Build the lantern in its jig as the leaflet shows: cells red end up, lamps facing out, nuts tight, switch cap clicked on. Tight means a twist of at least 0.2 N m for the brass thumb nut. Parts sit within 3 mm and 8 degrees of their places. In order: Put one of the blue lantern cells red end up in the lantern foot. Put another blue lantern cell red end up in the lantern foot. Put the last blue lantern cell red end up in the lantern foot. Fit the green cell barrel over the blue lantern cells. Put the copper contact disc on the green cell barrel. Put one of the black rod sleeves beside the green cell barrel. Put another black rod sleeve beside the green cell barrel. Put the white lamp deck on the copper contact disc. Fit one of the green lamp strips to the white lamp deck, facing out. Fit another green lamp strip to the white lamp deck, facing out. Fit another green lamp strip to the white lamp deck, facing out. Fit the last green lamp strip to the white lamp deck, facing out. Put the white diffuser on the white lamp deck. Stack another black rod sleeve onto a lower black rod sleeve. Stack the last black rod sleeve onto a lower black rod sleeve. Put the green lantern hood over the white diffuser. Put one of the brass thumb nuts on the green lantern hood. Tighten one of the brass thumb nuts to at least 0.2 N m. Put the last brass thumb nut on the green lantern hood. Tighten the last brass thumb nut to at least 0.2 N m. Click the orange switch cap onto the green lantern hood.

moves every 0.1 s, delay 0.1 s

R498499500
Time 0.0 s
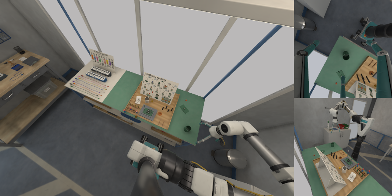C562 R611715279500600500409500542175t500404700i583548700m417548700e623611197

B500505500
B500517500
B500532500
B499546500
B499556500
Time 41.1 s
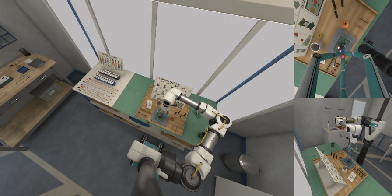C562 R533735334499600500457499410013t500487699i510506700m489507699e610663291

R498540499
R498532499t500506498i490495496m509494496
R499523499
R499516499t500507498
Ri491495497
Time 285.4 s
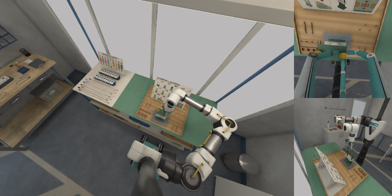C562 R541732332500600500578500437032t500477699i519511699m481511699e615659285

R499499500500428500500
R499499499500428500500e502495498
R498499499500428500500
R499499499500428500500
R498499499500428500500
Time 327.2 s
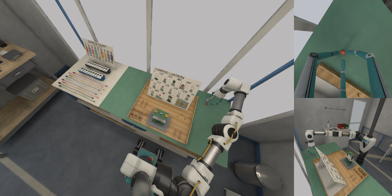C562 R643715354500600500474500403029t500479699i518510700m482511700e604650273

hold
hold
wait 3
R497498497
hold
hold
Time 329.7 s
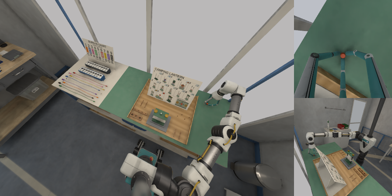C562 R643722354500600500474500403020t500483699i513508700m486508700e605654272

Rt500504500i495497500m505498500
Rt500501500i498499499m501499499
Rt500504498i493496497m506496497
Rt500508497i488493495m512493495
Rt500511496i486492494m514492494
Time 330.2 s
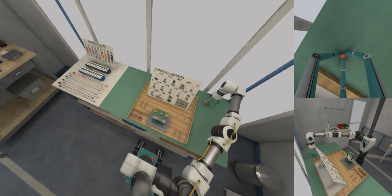C562 R643722354500600500474500403014t500485699i511506700m488507699e605654272

R498497498
R498491498
R497483498m513492495
R495471497
R490461496
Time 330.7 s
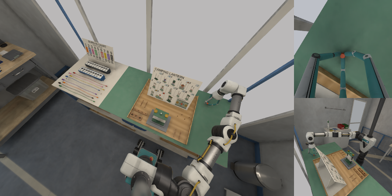C562 R643719354500600500474500403013t500486699i510506699m489506699e605652272

R477456492500500501500
R462456486
R450460482
R444464479
R441466479
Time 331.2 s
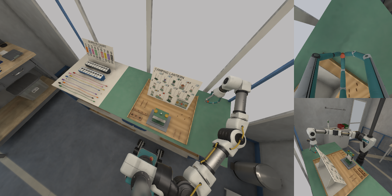C562 R630702350500600500474500403013t500486699i510506699m489506699e612648263

R439468479
R439469479e508485485
R438471479e505473488
R438472478e503469488
R437473478499500501500e500469490
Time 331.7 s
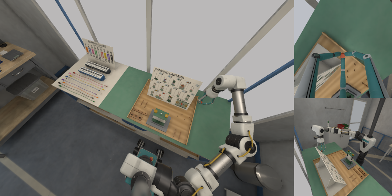C562 R606689341501600501474501403013t500486699i510506699m489506699e616640255

R437474478e498473493
R437475478e495472497
R437476479i487491495
R437477479
R437477478e490479504
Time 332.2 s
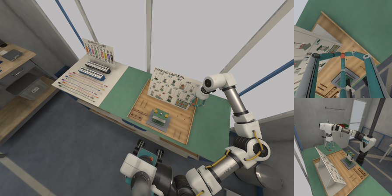C562 R580679333500600500474500403013t500486699i510506699m489506699e614629254

R437478478e488474504
R436478478e486474506
R436479478e484480511
R436481479e483484514
R436481478e482485515
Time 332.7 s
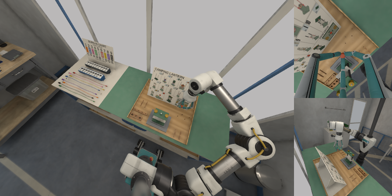C562 R552669323500600500474500403013t500486699i510506699m489506699e607619258

R436483477e479483516
R436485477
R440490479
R446494482
R458501486
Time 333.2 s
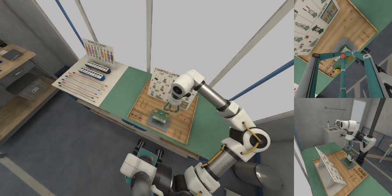C562 R529665315500600500474500403013t500486699i510506699m489506699e598612265

R470506490
R483509494
R492510496
hold
R499503499
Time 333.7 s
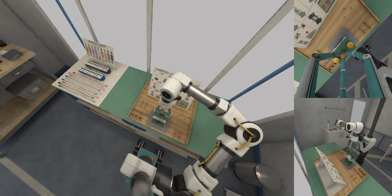C562 R520668312500600500474500403013t500486699i510506699m489506699e595612268

hold
Ri487492494m512491495
hold
hold
hold
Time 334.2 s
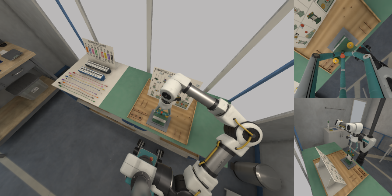C562 R520668312500600500474500403013t500486699i510506699m489506699e595612268

hold
R499500500
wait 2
R499500500
R500501499
R500502499
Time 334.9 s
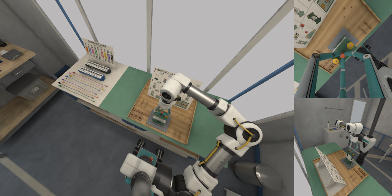C562 R520669312500600500474500403013t500486699i510506699m489506699e596612268

R499503499
R499503499
R498503499
R498503499
R498503499
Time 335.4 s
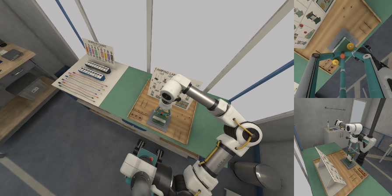C562 R520670312500600500474500403013t500486699i510506699m489506699e596613268

R498503500
R499502500
R499501500m513493496
hold
hold
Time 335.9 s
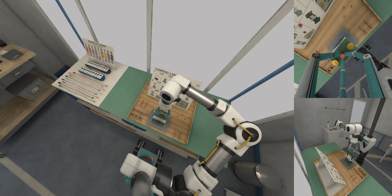C562 R520671312500600500474500403013t500486699i510506699m489506700e596613269

Rt500514495i483488492m519489492
R499500500t500528488i467479481m535479480
R499501499t500541478i451470465m551470464
R499502499t500542478i449469463m551469463
R499502499
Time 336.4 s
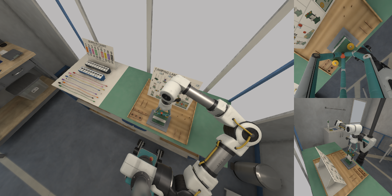C562 R520672312500600500474500403011t500489697i509506699m491508699e596614269

R499503499t500539480i449468463m550467463
R499504499
R499505499
R499505500
R499506500
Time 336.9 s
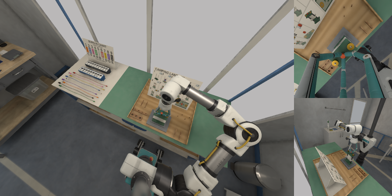C562 R520672312499600500474500403010t500488697i509506699m491508699e597614269

hold
Rt500539481i449469464m550467464
R499504499
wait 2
R499502499t500532486i455474472m543470472
R499499499t500525491i464479480m534475480
R499498499t500517495i473484487m525480487
R499497499t500511497i480488491m518484491
R499497499t500509498i483491493m515487493
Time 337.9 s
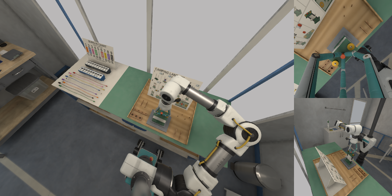C562 R520672312500600500474500403012t500487698i509506699m490507699e597614269

R499497500t500508498i487492494m512489494
R499497500t500507499i489494496m511490495
R498496500t500504499i494497498m506494497
Rt500504499i495498498
R498496499
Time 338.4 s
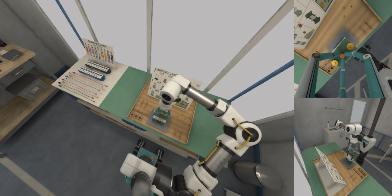C562 R520672312500600500475500403014t500485699i510506699m488506699e596614269

Ri494497498
Rt500505499m507494497
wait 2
R498499499
R499500499t500504499i496497498m505496498
Rt500501499i499499499m502499499
R499500500t500499500i501500500m499500500
Rt500498500i501501500m499500500
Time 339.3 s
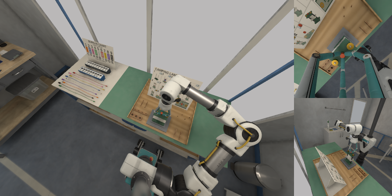C562 R520672312500600500474500403016t500484699i511506699m487507700e596614269

Rt500498500i502501500m499500500
Rt500497500i502501500m498501500
Rt500497500i503502500m497501500
Rt500498500
Ri503502500m498501500
hold
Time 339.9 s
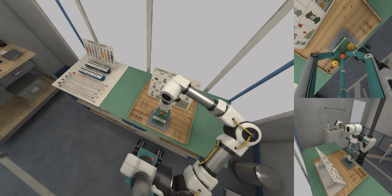C562 R520672312500600500474500403025t500480699i515509700m483509700e596614269

R498498499i502501500
R498491499m500501500
R499483499
R505472496
R514467492t500498500i502501500m497502500
R531469485t500492500i507504500m493504500e520492472
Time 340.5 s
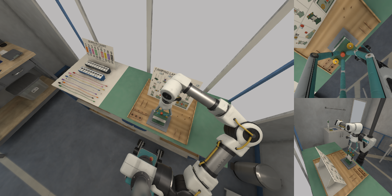C562 R521666311500600500474500403026t500480699i517510700m483510700e597611266

R546476478t500487500i512507500m488507500
R557486473t500489500e539502450
R560497471e539505446
R553509474e536511450
R542517479e530517461
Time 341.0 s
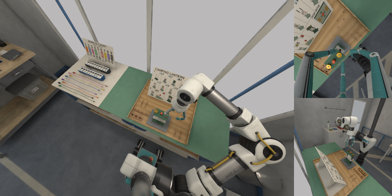C562 R541659302499600500474500403054t500466699i529517700m471517700e610611247

R525509487
R511494494
R501484498
R498484499
R498490500
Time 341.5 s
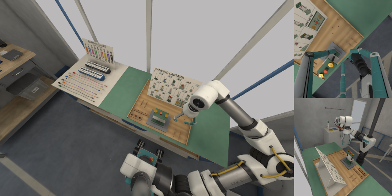C562 R550659298499600500474500403055t500466699i529517700m471517700e613613242

hold
hold
hold
hold
hold
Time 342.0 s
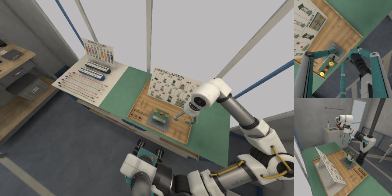C562 R550658298500600500474500403055t500466699i529517700m471517700e613612242

hold
hold
hold
hold
hold
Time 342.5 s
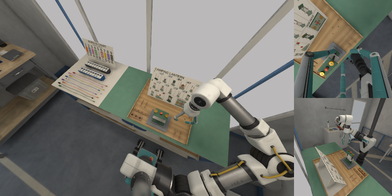C562 R550658298500600500474500403055t500466699i529517700m471517700e613612242

done
